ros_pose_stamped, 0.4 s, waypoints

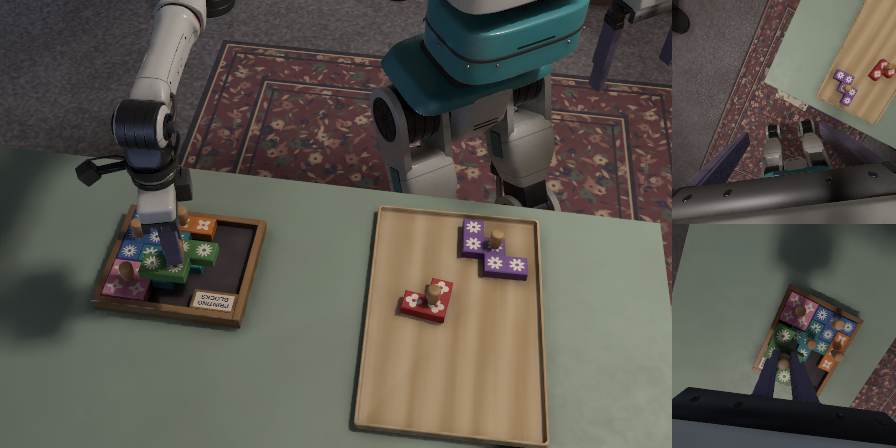R 245 -724 125, 0 0 -100, -95 32 0, 21. L 345 14 282, 0 0 -100, 0 -100 0, 128. Base. Camera 1021 -834 1098, -57 28 -77, 44 90 0
right_pose: {position: {x: 0.2447, y: -0.7239, z: 0.1249}, orientation: {x: -0.583, y: 0.812, z: 0.000, w: 0.002}}
right_gripper: {position: 0.0205}
left_pose: {position: {x: 0.3452, y: 0.0137, z: 0.2818}, orientation: {x: 1.000, y: 0.000, z: 0.000, w: 0.000}}
left_gripper: {position: 0.1280}
base: {forward: 0.0000, left: 0.0000, turn_left: 0.000}

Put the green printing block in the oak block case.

right_pose: {position: {x: 0.2442, y: -0.7248, z: 0.1144}, orientation: {x: -0.583, y: 0.812, z: -0.001, w: 0.000}}
right_gripper: {position: 0.0000}
left_pose: {position: {x: 0.3454, y: 0.0138, z: 0.2818}, orientation: {x: 1.000, y: 0.000, z: 0.000, w: 0.000}}
base: {forward: -0.0001, left: 0.0000, turn_left: 0.000}
